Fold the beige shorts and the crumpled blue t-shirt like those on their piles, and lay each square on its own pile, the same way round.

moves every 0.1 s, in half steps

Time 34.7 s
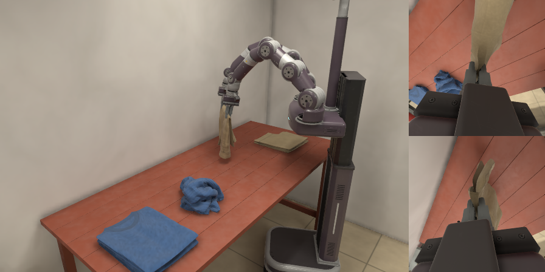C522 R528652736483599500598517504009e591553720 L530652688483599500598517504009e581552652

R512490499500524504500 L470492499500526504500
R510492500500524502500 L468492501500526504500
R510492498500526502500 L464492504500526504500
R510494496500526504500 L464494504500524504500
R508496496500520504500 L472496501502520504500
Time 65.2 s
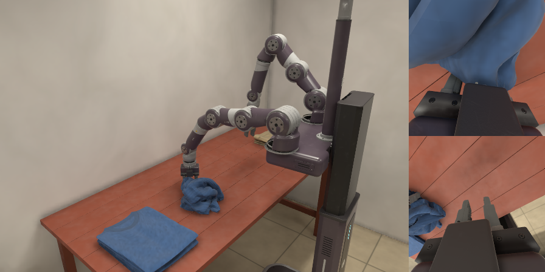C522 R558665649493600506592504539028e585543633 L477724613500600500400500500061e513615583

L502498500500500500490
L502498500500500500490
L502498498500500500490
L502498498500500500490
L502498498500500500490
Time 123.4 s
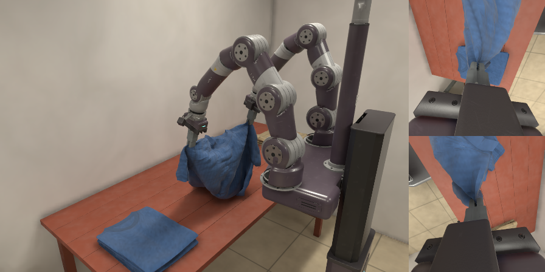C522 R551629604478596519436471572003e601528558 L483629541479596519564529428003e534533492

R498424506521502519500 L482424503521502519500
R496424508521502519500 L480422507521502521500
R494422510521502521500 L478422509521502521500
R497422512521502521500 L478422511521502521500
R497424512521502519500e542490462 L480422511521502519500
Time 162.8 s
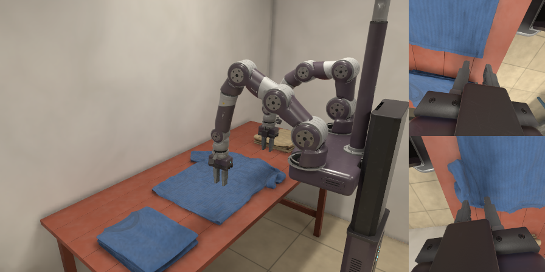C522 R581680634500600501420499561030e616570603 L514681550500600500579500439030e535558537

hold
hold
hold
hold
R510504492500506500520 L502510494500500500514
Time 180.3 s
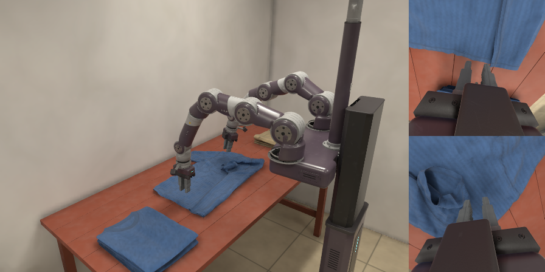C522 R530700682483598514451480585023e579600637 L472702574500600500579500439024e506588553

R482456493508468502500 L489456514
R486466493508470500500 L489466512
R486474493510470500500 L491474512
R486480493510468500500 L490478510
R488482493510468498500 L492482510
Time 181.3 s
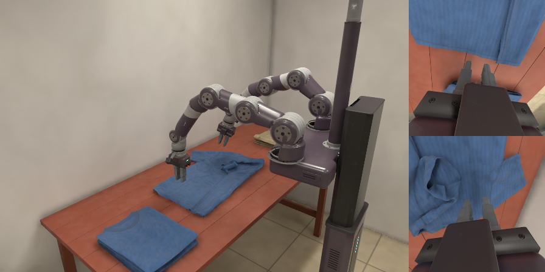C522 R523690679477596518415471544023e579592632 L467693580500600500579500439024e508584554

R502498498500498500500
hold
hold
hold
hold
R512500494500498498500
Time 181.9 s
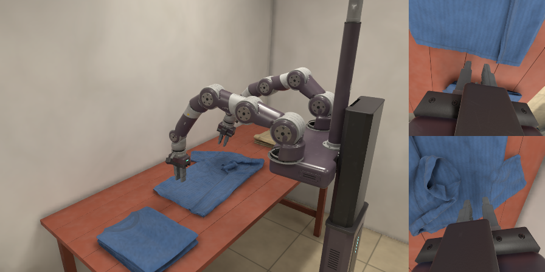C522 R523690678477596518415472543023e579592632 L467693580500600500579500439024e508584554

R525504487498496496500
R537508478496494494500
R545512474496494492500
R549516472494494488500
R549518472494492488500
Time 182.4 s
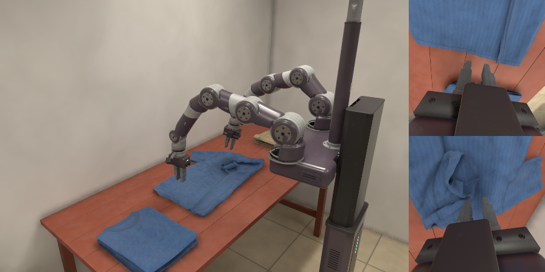C522 R534694672484598512410480539023e581590631 L467693579500600500579500439024e508584554

R547522472494492490500
R545526472494492488500
R541526472494492488500
R541528470494492490500
R539530468494496490500
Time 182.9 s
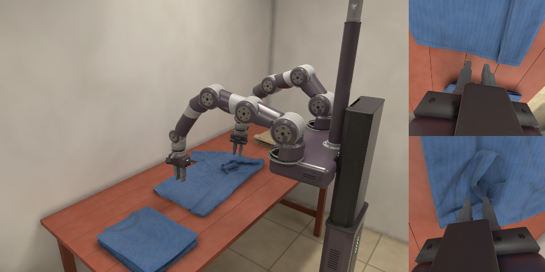C522 R546702664493600505406491533023e583590631 L467693580500600500579500439024e508584554

R535530471496498492500
R533534471496500492500
R529540471494500492500
R515544479496500494500
R501546488498500496500
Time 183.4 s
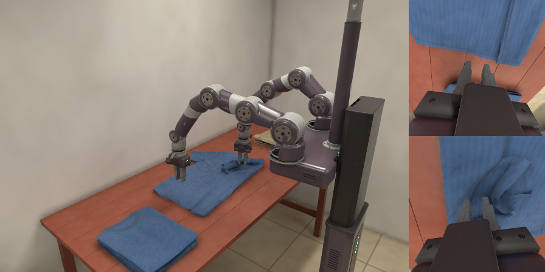C522 R552713658499600501406499533023e582597631 L467693579500600500579500439024e508584554

R486540497498500498500
R474534501
R462520510
R455506516
R451500518
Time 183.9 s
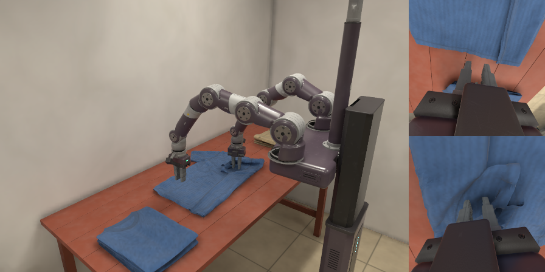C522 R542720660501600500406501533023e577608631 L467693580500600500579500439024e508584554

R451498518502500502500
R449498518504500508500
R447500518508500512500
R447498518511500514500
R447496518511500514500
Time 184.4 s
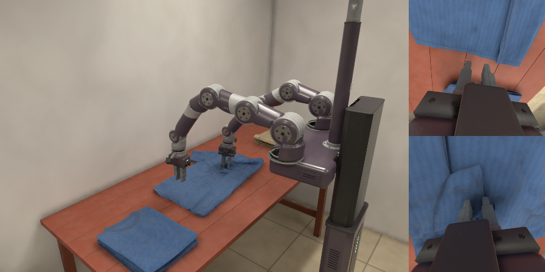C522 R527720666493600506406491533023e573616631 L467693579500600500579500439024e508584554

R451486516511500514500
R461472514509498514500
R474458511508498512500
R486448505506498508500
R496444500504498506500e506458494 Le500504502
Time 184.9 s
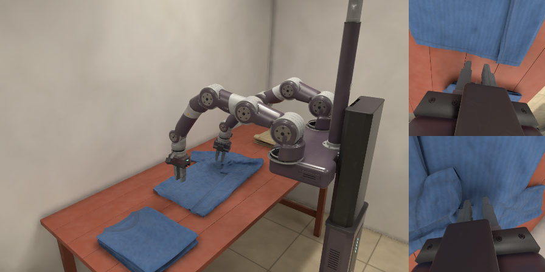C522 R518710669483598513407480531023e572611630 L467693579500600500579500439024e508584554

R502444500504498504500
R504444500504498504500
R504446500502498504500
R504444502502498504500
R504444502502498502500
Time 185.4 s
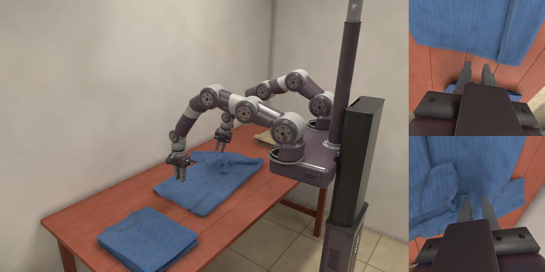C522 R519695669479596516407475528023e575597628 L467693579500600500579500439024e508584554

R506444502502498502500
R506444504504498502500
R506446506502500502500
R506446506502500504500
R508456506502498502500
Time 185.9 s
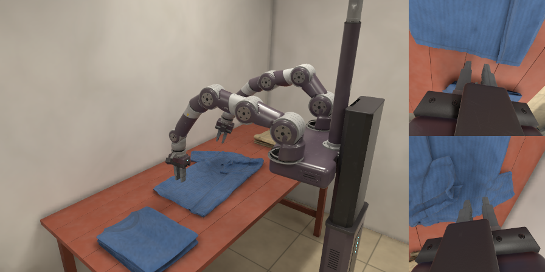C522 R520681671476595519408471526023e579585626 L467693579500600500579500439024e508584554

R506470504
R502484502500500500500
hold
hold
R502498498
B501500500
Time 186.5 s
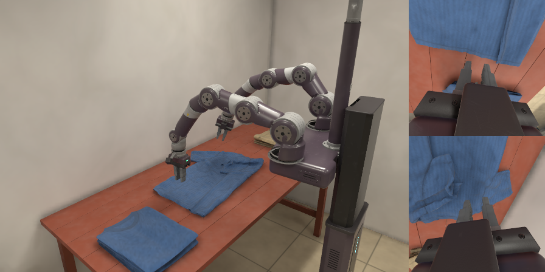C522 R520678671476595519408471526023e580582626 L467693580500600500579500439024e508584554

B506500503
B516500508
B528501514
R494504504500500500500 B538501519
B545501523
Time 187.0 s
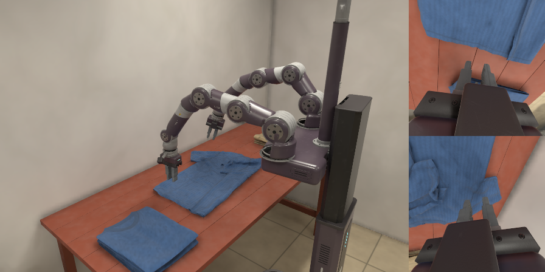C522 R503678674474595518407471521023e567582631 L455693580500600500582500443024e498584557

B550501525
B552502526
B551502526
B547502524
R506494496 B542501521
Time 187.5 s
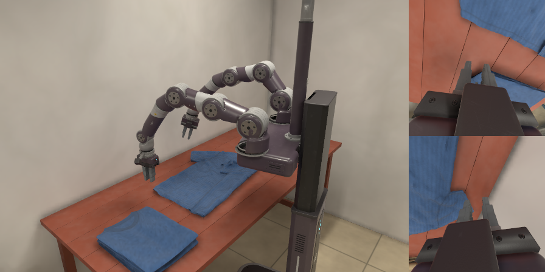C522 R467678679473595515405471512023e536582642 L428693581500600500587500452024e474584561

B533501517
B523500512
B511500506
hold
L508494498
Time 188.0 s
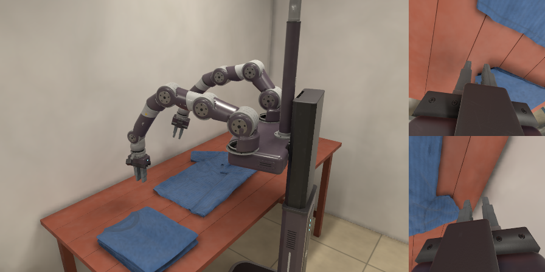C522 R457678679472595514405471509023e524581645 L421693580500600500589500454024e465583562

hold
hold
hold
hold
hold
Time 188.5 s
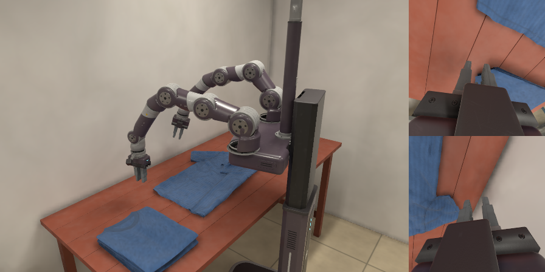C522 R457678679473595514405471509023e523582645 L420693580500600500589500454024e465584562

hold
R512500507500500498523 L506496510500502500520
R519506521498500494500 L509496526500504500500
R527510535496500492500 L514496539500506500500
R536514543494500490500 L518494549500508500500
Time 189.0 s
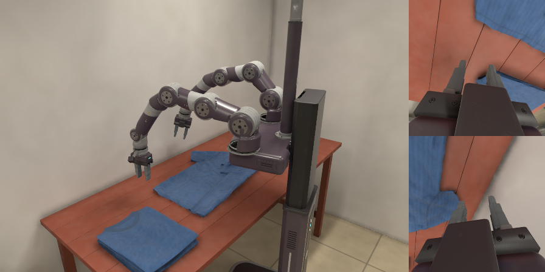C522 R461680685477597512403476510046e524583648 L423692586500600500587500451044e466584565

R538514546496500488500 L520492553500510500500
R540514546496500488500 L520492553500510500500
R538512544496500490500 L518494551500510500500
R538512544496502488500 L518494551500510500500
R538512542496502488500 L518494549502508500500
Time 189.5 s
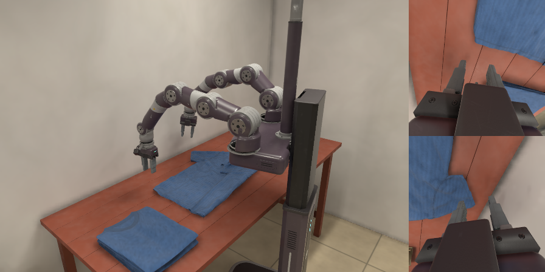C522 R472684698488599507401487511046e525588658 L428691602500600500582500443044e471585574

R536512543496500488500 L518494549502508500500
R529510535496500490500 L516494541500508500500
R523506523498500494500e499512520 L511496526500506500500e504510510
R512502509e497504512 L506498512
Re498504504
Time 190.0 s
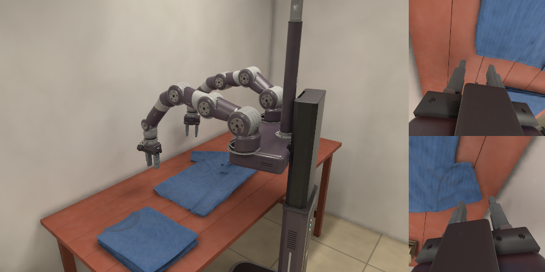C522 R478687705494600504401494511046e526592664 L431690610500600500579500439044e474587579

hold
hold
hold
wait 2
R502496496 L502498496
hold
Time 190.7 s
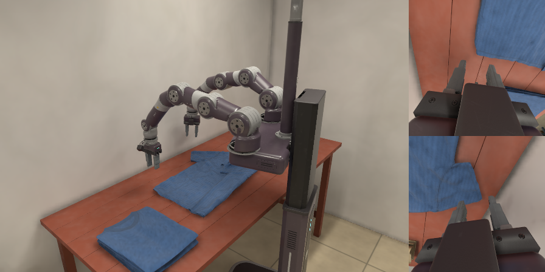C522 R478686705494600504401494511046e526592664 L430690610500600500579500439044e473587579

hold
hold
R502502498 L502502498
R502512498e496518502 L502512498e498520500
R502528498e498534502 L502528498e498534500
R502542498e496546502 L500542498e498546500
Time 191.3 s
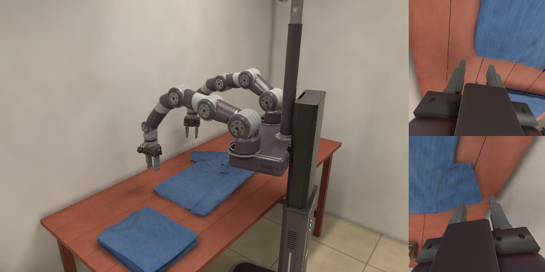C522 R478690705494600504401494511046e526595664 L431694610500600500579500439044e473590579

R502542498e496546502 L500542498e498548500
R502542498e498548500 L502542498e498548500
R502538498e498546500 L502538498e500544500
R502534498e498542500 L502534498e500542500
R502536498e498544500 L502538498e500544500
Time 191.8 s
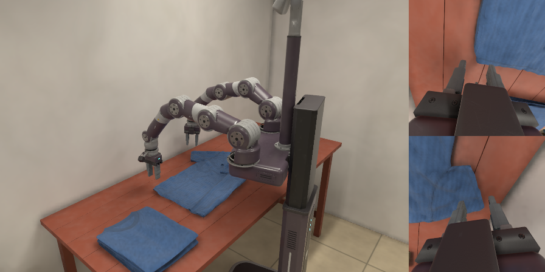C522 R478702705494600504401494511046e526607664 L430706610500600500579500439044e473602579

R502536498e498544500 L502538498e498544500
R502534498e498540500 L502534498e498540500
R502530498e498536500 L502530498e500536500
R502520498e498530500 L502520498e500530498
hold
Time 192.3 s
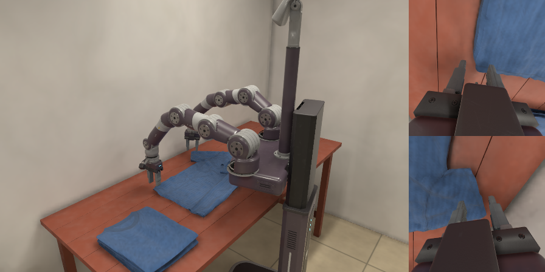C522 R478711705494600504401494511046e526616664 L430715610500600500579500439044e473612579

hold
hold
hold
hold
R500506500500500498500 L500504498
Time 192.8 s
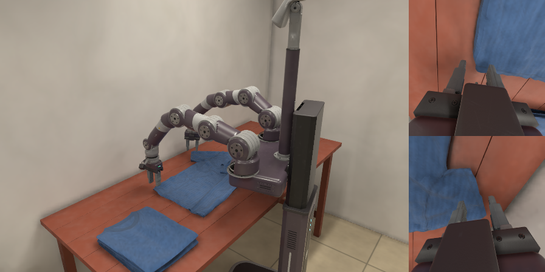C522 R478712705494600504401494511046e526616664 L430715610500600500579500439044e473612579

R500514500498498498500 L500508496
R500520502498496496500e488524510 L502514496e498512500
R502528504498496496500e487530515 L502520496
R500532506498496496500e487536515 L500522496
R500530506498496496500e487536513 L500520496
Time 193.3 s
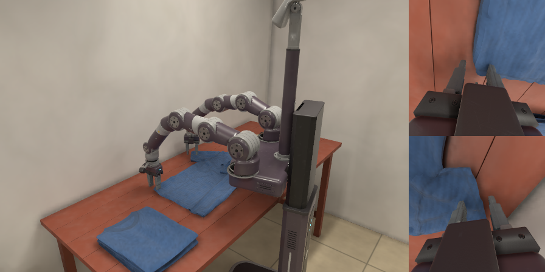C522 R477719707499600501400498508046e523623667 L430720609500600500579500439044e473616579

R500520504498496496500 L500514496
R502514500 L502510496
R502506498
R502500498500500500500
hold
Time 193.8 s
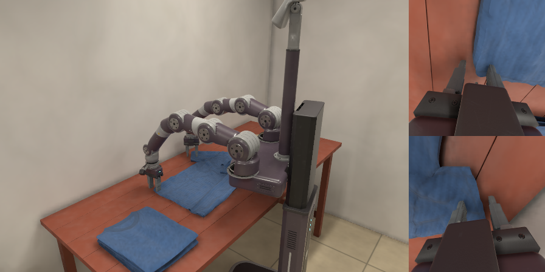C522 R477722707500600500400500507046e522628668 L430722609500600500579500439044e472618579

hold
hold
R502500498 L502500498
R502502498 L502504498
R502504498 L502504498
R500502498 L502504498
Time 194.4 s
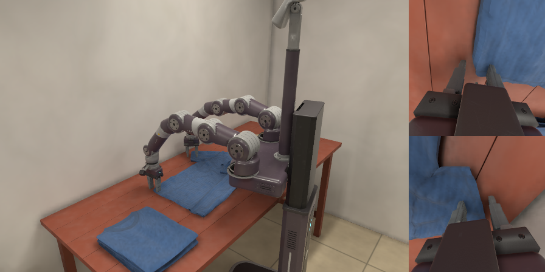C522 R477723707500600500400500507046e522629668 L430723609500600500579500439044e472618579

R500502498 L502504498
R502502498 L500504498
R504504498 L500504498
R502504498
R502504498 L502504498
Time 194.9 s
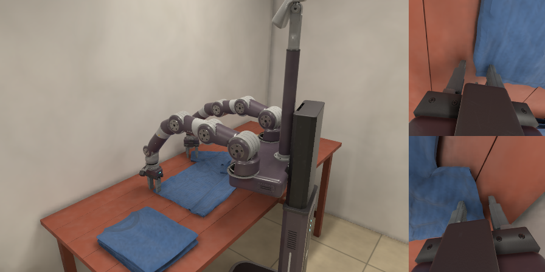C522 R477725707500600500400500507046e522631668 L430724609500600500579500439044e472620579

R500502498
hold
R502502498
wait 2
R508502498500500500460 L508502494500500500460
R522502495500500500460 L517502485500500500460
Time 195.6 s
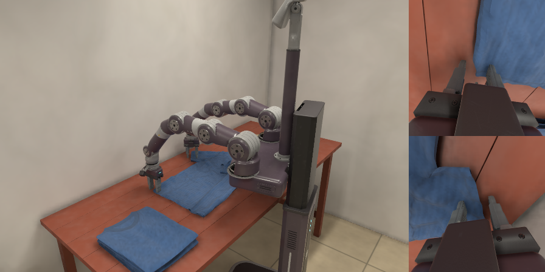C522 R478725707500600500400500507045e522631668 L431724608500600500579500439036e472619579

R526502495500500500460 L519502485502500500464
R512500498500500502493 L512504492
R504502498500500500495 L504504496500500500500
hold
hold
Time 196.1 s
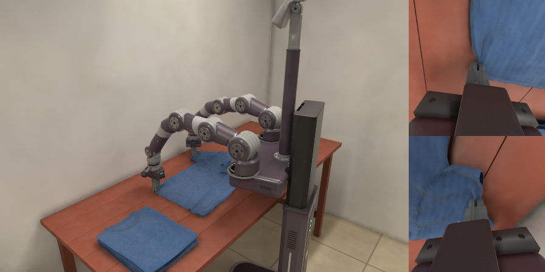C522 R481725707501600500400501506003e523628668 L433724607500600501579500439003e472617579

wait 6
Re500502504
Re494496506 Le498506498
R504498498 L504502496
R506488498500502502500 L504496494
R508472498500504502500 L504490494
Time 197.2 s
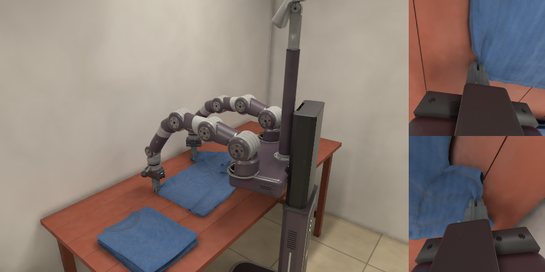C522 R481724707500600500400500507003e523625669 L433724607500600500579500439003e472616579

R512454494500504502500 L506484494
R516446491502506504500 L508480492
R518446489502506504500 L508478492498500500500
R519448487500508502500 L508478490
R521450487500512502500 L508478492500500502500
